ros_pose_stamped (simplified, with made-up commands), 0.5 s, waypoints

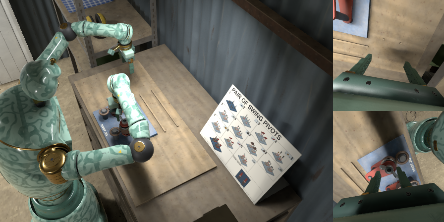R 422 -60 155, 0 0 -100, -98 21 0, 44. L 563 261 156, 0 0 -100, -4 100 0, 90. Base. Camera 207 -960 1233, 28 59 -75, 90 -44 -1
right_pose: {position: {x: 0.4216, y: -0.0599, z: 0.1553}, orientation: {x: 0.630, y: -0.776, z: -0.002, w: 0.001}}
right_gripper: {position: 0.0439}
left_pose: {position: {x: 0.5633, y: 0.2607, z: 0.1565}, orientation: {x: 0.020, y: -1.000, z: 0.000, w: 0.001}}
left_gripper: {position: 0.0897}
base: {forward: 0.0000, left: 0.0000, turn_left: 0.000}

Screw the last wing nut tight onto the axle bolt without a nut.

right_pose: {position: {x: 0.4102, y: -0.1633, z: 0.1676}, orientation: {x: 0.630, y: -0.777, z: 0.000, w: 0.003}}
right_gripper: {position: 0.0877}
left_pose: {position: {x: 0.5631, y: 0.2607, z: 0.1566}, orientation: {x: 0.021, y: -1.000, z: 0.000, w: 0.000}}
base: {forward: -0.0001, left: 0.0000, turn_left: 0.000}
